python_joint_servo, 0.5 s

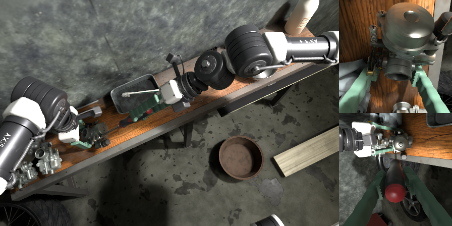R joints 132 23 -81 100 -43 -1 -18, 687 107 191, 16 80 -58, 13 -60 -79, 26. L joints 150 27 -119 74 -71 15 -146, 761 315 30, 1 4 -100, -97 22 0, 42. Torso joints 40. Camera 421 102 805, 35 -11 -93, -42 -91 -5
right.servo_j([2.307, 0.404, -1.409, 1.753, -0.758, -0.019, -0.310])
right.gripper.move(0.026)
left.servo_j([2.615, 0.471, -2.080, 1.295, -1.247, 0.266, -2.548])
left.gripper.move(0.042)
torso.move(0.040)

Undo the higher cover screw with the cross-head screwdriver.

right.servo_j([2.422, 0.407, -1.588, 1.763, -0.609, 0.016, -1.254])
right.gripper.move(0.000)
left.servo_j([2.609, 0.469, -2.080, 1.295, -1.242, 0.261, -2.541])
left.gripper.move(0.033)
